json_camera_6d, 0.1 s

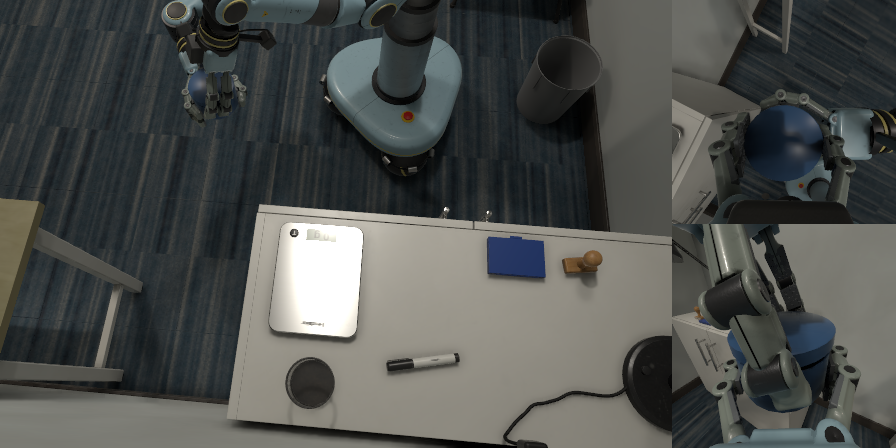R -222 -218 926, 42 87 -25, -91 40 -14, 78. L -243 -248 908, -33 42 84, -36 -88 30, 82. Camera 927, 0 -32 -95
{"right": {"position": [-0.222, -0.218, 0.926], "rotation": [0.022, -0.289, -0.957, -0.906, 0.399, -0.142], "gripper": 0.078}, "left": {"position": [-0.243, -0.248, 0.908], "rotation": [-0.871, 0.210, -0.444, -0.365, -0.882, 0.300], "gripper": 0.082}}

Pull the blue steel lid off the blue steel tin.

{"right": {"position": [-0.222, -0.218, 0.925], "rotation": [0.022, -0.289, -0.957, -0.906, 0.399, -0.141], "gripper": 0.068}, "left": {"position": [-0.244, -0.245, 0.917], "rotation": [-0.871, 0.210, -0.444, -0.364, -0.882, 0.298], "gripper": 0.074}}
